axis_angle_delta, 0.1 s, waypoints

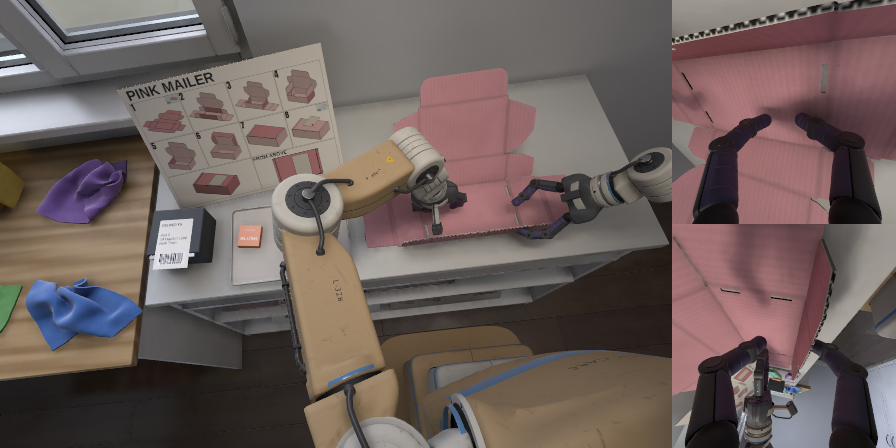R 402 -80 822, 16 57 -81, -98 2 -17, 47, tips 0 -29 146, 0 35 147. L 458 69 784, 14 -34 -93, 8 94 -33, 27, tips 0 21 144, 0 -23 146. Base. Camera 108 282 1559, 40 4 -91, -9 -99 -8

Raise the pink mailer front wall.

right position: 2.4 0.0 -0.7; rotation: -0.01 1.00 -0.07 4.2; gripper: 3.2; thumb: 0.0 0.0 0.0; index: 0.0 -1.0 -0.1
left position: -0.4 -0.1 -1.3; rotation: -0.78 0.63 -0.03 0.8; gripper: 4.7; thumb: 0.0 1.9 0.5; index: 0.0 0.0 0.0
base: 0.0 0.0 0.1
